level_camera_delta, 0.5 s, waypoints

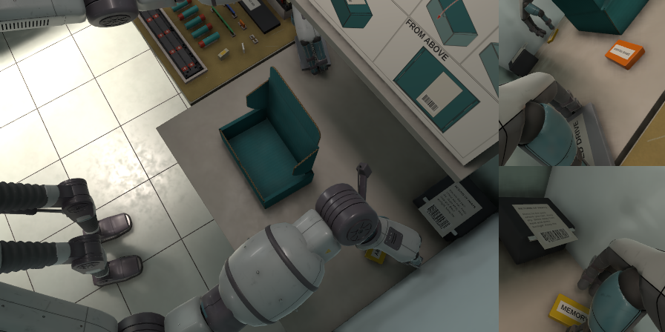R 244 885 128, 3 100 8, 90 1 -45, 58, tips 21 18 153, 30 97 155, 5 97 155. L 110 914 666, 18 98 5, -24 0 97, 110, tips 21 6 154, 30 -125 155, 6 -125 154. Base. Camera 934, -6 94 33, 100 6 0

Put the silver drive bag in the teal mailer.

R500500500500500500501t500500500i500499500m500500500 L499487497500500500483t500492501i500505501m500504500 B500500500
